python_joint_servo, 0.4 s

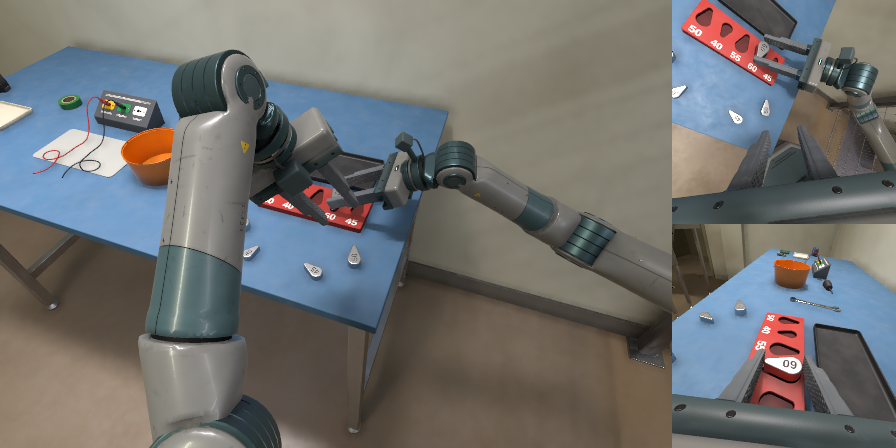R joints 71 6 -48 80 -136 64 15, 835 123 45, 65 58 -49, 66 -75 0, 59. L joints 108 40 -69 72 -62 104 32, 653 233 207, 2 -50 -87, -24 -84 48, 43. Torso joints 459. Camera 283 438 618, 60 -33 -73, -50 -87 -2
right.servo_j([1.243, 0.105, -0.840, 1.398, -2.369, 1.115, 0.265])
right.gripper.move(0.059)
left.servo_j([1.883, 0.702, -1.210, 1.253, -1.086, 1.811, 0.554])
left.gripper.move(0.043)
torso.move(0.459)

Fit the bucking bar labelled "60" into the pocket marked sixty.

right.servo_j([1.229, 0.107, -0.845, 1.399, -2.376, 1.104, 0.264])
right.gripper.move(0.049)
